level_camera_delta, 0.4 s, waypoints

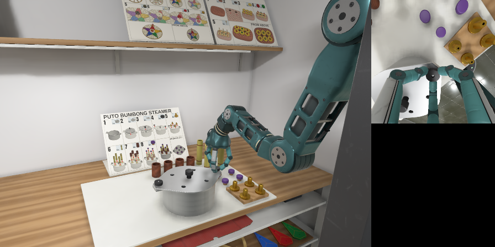R 133 445 904, 0 100 0, 62 0 -78, 25, tips 0 -21 151, 17 10 151, -18 11 151. Base. Camera 573, 1 28 96, 100 -2 0

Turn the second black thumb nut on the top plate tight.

R500500500500474500502t500499500i501500500m499500500
